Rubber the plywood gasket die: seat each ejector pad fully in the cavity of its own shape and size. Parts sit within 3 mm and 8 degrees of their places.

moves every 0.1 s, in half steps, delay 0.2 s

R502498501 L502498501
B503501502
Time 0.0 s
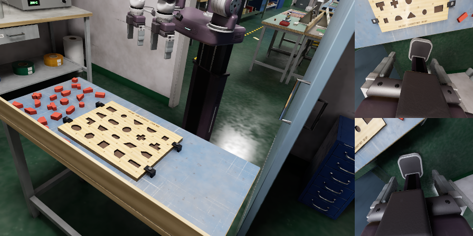C534 R456603563500600499440500580094e470480582 L492593501501600501440500580094e521475522

B511504508
B522508515
B532511523
B542515530
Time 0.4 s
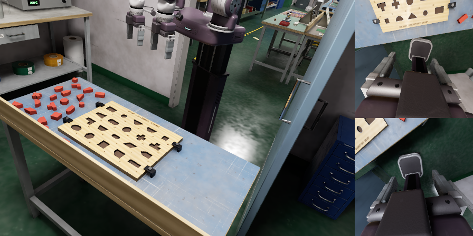C534 R456603560499600499439501579094e469480580 L492592499501600500438500579094e521475520

B550518536
B556521540
B560523543
B562524544
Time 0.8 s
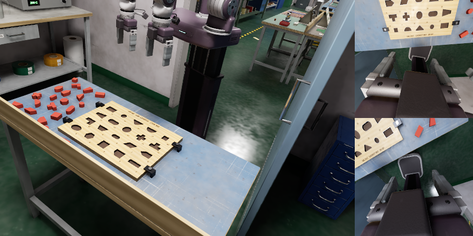C534 R448603535500600499432500573094e461481559 L490592478501600501432500573094e518475504

B561523544
B558522542
B554520539
B549518535
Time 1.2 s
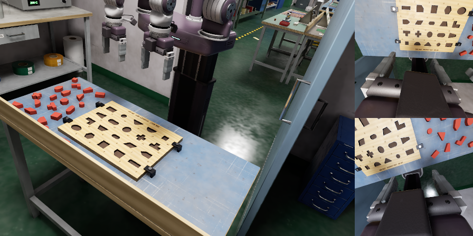C534 R442604500500600499423500564094e452480526 L491593448501600501423500563094e515475479

B541515530
B532511523
B521507515
B510504507
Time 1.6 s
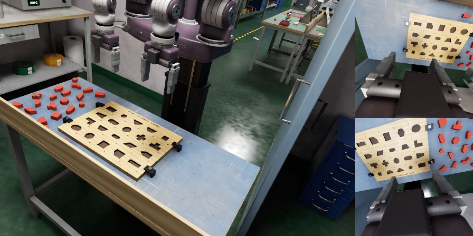C534 R441604473500600500417500556094e448480499 L495593427501600501417500556094e516475458

hold
hold
hold
hold
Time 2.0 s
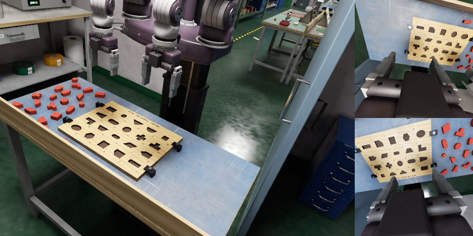C534 R441603468500600499416500555094e447480491 L496592423500600501416500554094e516475453

hold
hold
hold
hold
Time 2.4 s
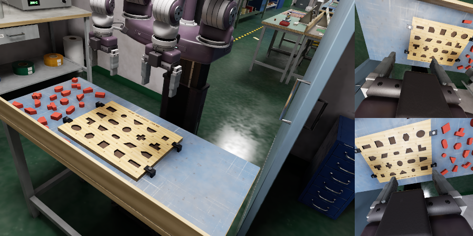C534 R441603468500600499416500555094e447481491 L495593423501600501416500554094e516475452

hold
hold
R500502500 L500502500
R500512500e500512500 L500512500e500514500
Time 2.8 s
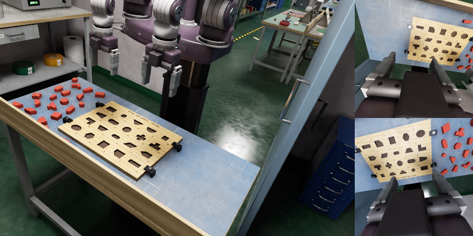C534 R441603468500600499416500555094e447480491 L496592423501600501416500554094e516475453

R501526502e501528502 L501526502e501528502
R502540503e500542500 L502540503e500542500
R502550503e499550494 L502550503e497548495
R499554503e497552492 L499554503e496550493
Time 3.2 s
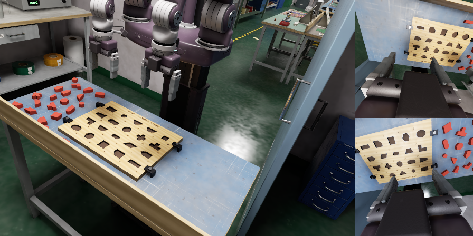C534 R441608468500600499416500555094e447483491 L496597423501600501416500554094e516478452

R498548501e498548497 L499548503e498548497
R500540500e501542502 L501540502e501542502
R501538502e501540502 L501538502e501542502
R502538503e501542502 L501538502e501542502
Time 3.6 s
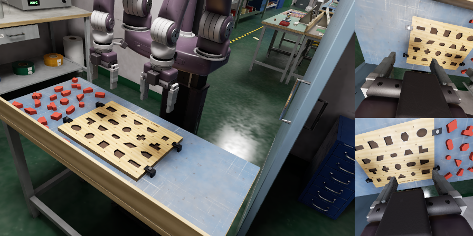C534 R441617468500600499416500555094e447494490 L495607423501600501416500554094e515489451

R501532502e501538506 L501532502e503538505
R501518502e503524508 L501518502e504524507
hold
hold
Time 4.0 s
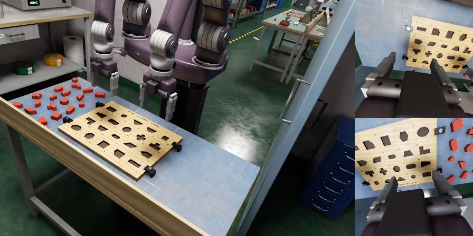C534 R441626468500600499416500555094e447502490 L496615423501600501416500554094e516497452

hold
hold
R498502504500500500495 L503500501
R488504507 L511500495
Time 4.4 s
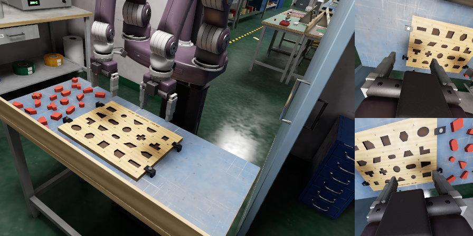C534 R441626468500600499416500555094e447503491 L496615423501600501416500554094e516498453

R475508513500502500495 L525498487
R454518524 L547498473
R431526533500502500495 L568498458
R413532542500504500500 L587500446
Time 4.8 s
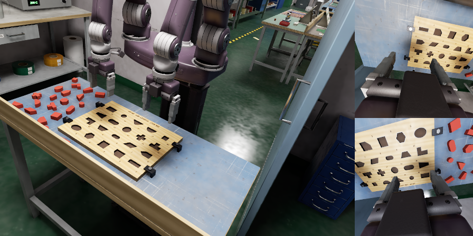C534 R437628470500600499417500555084e445504491 L499615421500600501416500554094e517498452

R400538548500504500495 L600500438497500499500
R392540550501504502500 L607498434
R391540551499504503495 L605496435
R392540553499504503500 L592498443
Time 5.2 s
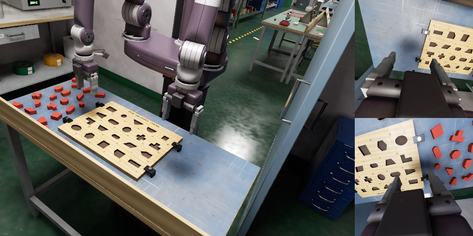C534 R418635478501600499418501557074e430509493 L517616409499600501416499554094e526499446

R390540554499504503495 L575498454
R389542552501504502500 L552498470
R389542552501504502495 L533498482
R389542552501504502500
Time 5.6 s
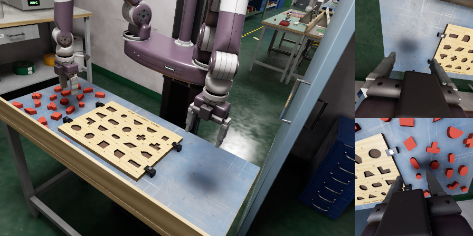C534 R395644489501600499420501560064e412518500 L535616398499600501416499554094e537502440

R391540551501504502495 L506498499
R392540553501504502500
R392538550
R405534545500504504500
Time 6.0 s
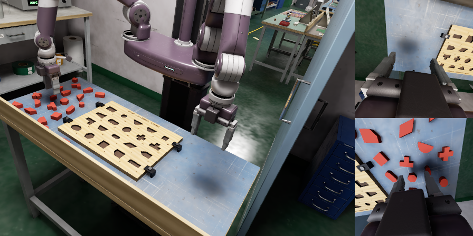C534 R372653499501600500422501562054e397530509 L537615396500600500416499554094e539502438

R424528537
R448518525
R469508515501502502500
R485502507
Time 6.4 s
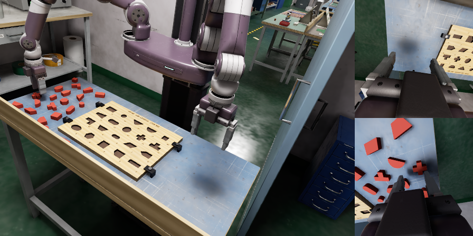C534 R354660508501600499423501564054e388542517 L537615396500600500416500554094e539502438

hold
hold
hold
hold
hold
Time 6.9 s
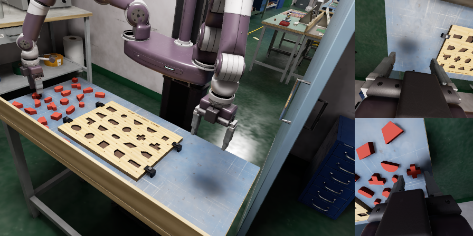C534 R351661509500600500423500564054e387545519 L537615396500600500416500554094e539502438

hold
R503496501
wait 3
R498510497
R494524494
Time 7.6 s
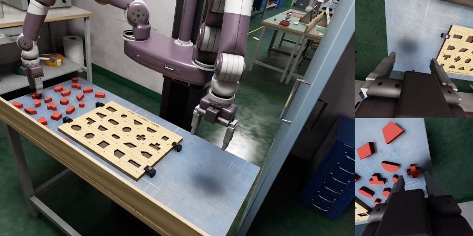C534 R351661509500600500423500564054e387544519 L537615396500600500416500554094e539502438

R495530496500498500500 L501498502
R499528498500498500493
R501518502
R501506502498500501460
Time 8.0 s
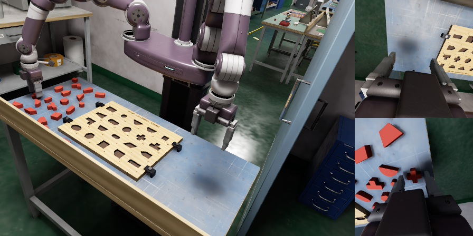C534 R350666508501600500423500564054e386549518 L537615396500600500416500554094e539502438

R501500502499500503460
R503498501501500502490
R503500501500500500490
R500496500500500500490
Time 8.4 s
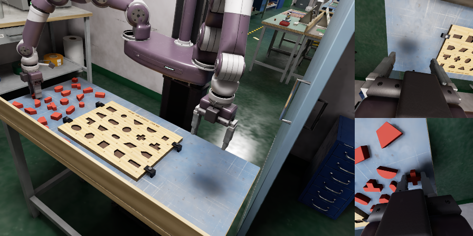C534 R350667508500600500423500564036e386551518 L538615396500600500416500554094e539502439

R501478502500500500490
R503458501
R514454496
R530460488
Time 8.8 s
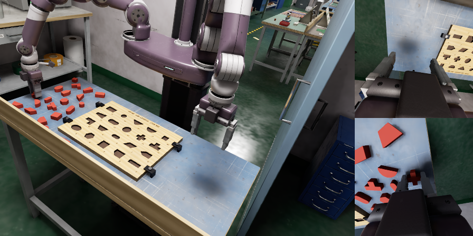C534 R350665508500600500423500564036e386550518 L537615396500600500416500554094e539502439

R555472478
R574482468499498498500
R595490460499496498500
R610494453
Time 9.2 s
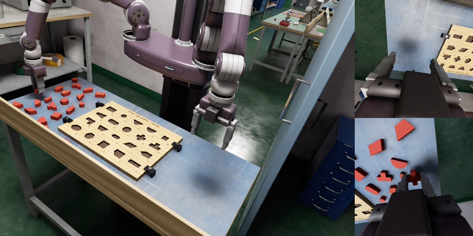C534 R358658505499600500423500564036e389540516 L537615396500600500416500554094e539502439

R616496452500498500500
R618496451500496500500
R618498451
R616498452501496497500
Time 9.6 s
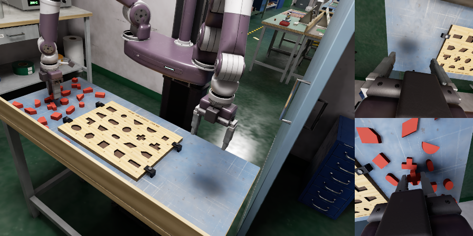C534 R380657495499600500421499562036e398533506 L537615396500600500416500554094e539502439

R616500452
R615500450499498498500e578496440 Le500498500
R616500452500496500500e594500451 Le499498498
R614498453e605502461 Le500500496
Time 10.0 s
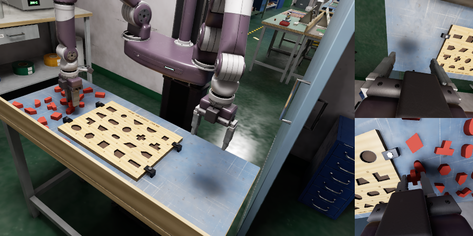C534 R405657484500600500420500560036e410531493 L538615396500600500416500554094e539502439

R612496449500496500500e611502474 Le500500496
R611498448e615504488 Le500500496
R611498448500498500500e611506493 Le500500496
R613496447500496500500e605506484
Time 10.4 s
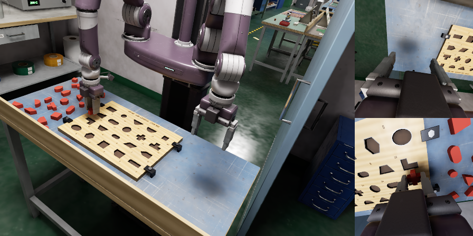C534 R429657474500600500418500558036e430530483 L538615396500600500416500554094e539502438

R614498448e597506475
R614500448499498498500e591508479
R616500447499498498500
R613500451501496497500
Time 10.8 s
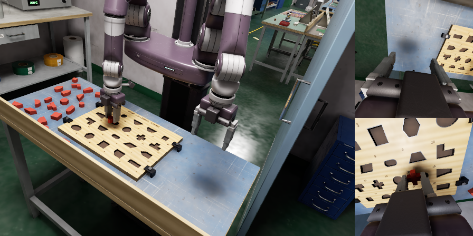C534 R453657463499600500417499556036e452531479 L538615396500600500416500554094e539502438

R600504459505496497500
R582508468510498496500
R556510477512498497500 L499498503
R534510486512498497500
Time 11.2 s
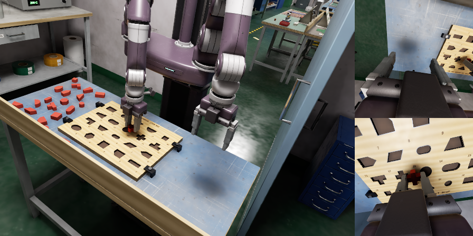C534 R475658453500600503416498554036e469534476 L538615396500600500416500554094e539502438

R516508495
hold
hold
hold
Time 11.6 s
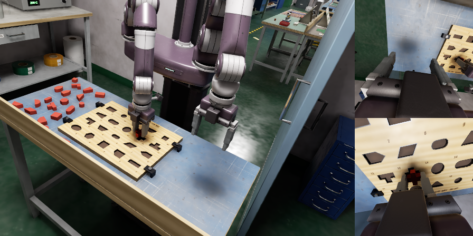C534 R481660451501600510416496553036e475539473 L538615396500600500416500554094e539502438

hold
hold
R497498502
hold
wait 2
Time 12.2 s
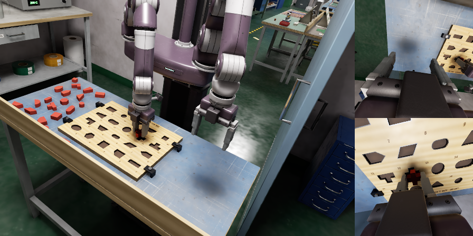C534 R481660451501600510416496553036e474539473 L538615396500600500416500554094e539502438

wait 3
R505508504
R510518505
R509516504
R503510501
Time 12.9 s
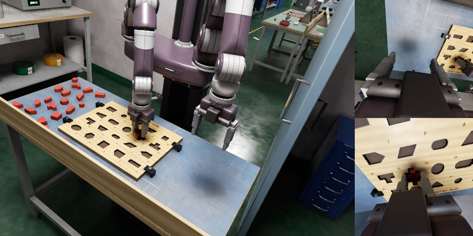C534 R481660451501600510416496553036e475540473 L538615396500600500416500554094e539502438

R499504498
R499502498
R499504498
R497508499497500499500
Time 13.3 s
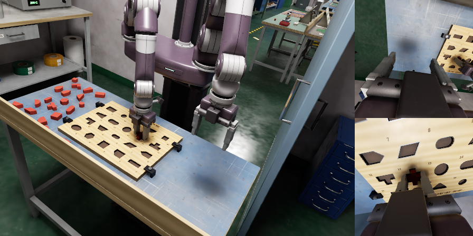C534 R483663451501600510416496553036e475542472 L538615396500600500416500554094e539502438

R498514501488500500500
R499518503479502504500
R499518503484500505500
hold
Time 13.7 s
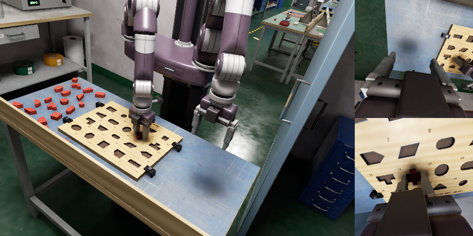C534 R482663451502600507415498553036e475542473 L538615396500600500416500554094e539502438

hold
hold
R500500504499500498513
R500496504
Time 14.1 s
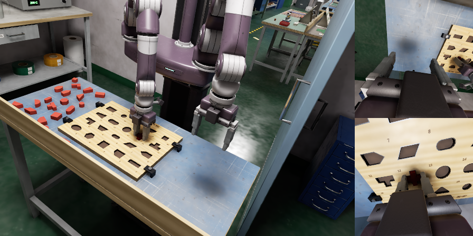C534 R482665451499600500416499553036e477542474 L538615396500600500416500554094e539502438

R501480502
R498464504
R485466509
R470476516500500500496
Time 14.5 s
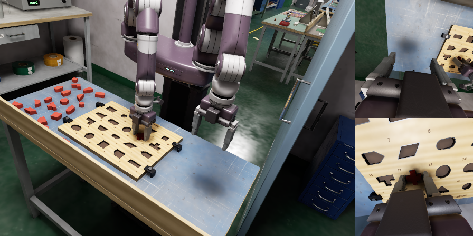C534 R483664451500600500416500553049e477541474 L538616396500600500416500554094e539502438

R444486528500498500500
R420490538
R396494548502498499500
R381496555502496499496
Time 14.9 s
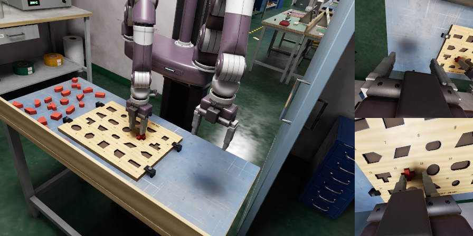C534 R476658454500600499415500553045e472535476 L538615396500600500416500554094e539502438

R376498558
R376500558501496502500
R374500559499496503500
R374500559498496501496e396500541 Le499500498
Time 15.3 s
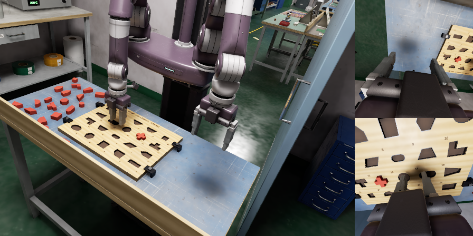C534 R453658464501600500414501551041e454532479 L538615396500600500416500554094e539502438

R374500559e401502552 Le498500497
R373498557500498500500
R374500559501496502500
R373500557501496502496
